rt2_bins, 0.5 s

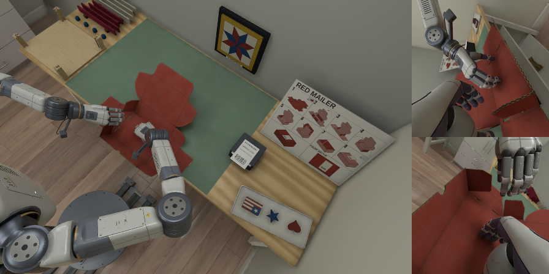R 510 -88 816, 5 1 -100, 11 99 2, 81, tips 12 -4 124, 21 92 125, 4 92 125, -12 95 122, -27 94 107. L 491 65 892, 62 5 -78, -22 97 -11, 52, tips 15 -13 125, 21 -80 126, 4 -80 125, -13 -81 122, -27 -82 110. Base. Camera 313 -511 1837, 34 20 -92, 60 -80 5

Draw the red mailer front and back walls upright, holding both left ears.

0 128 128 128 128 128 128 48 128 128 128 128 128 128 128 128 128 128 128 128 128 128 128 126 129 108 151 99 92 116 128 128 128 128 128 128 128 128 128 128 128 128 128 128 128 128 128 128
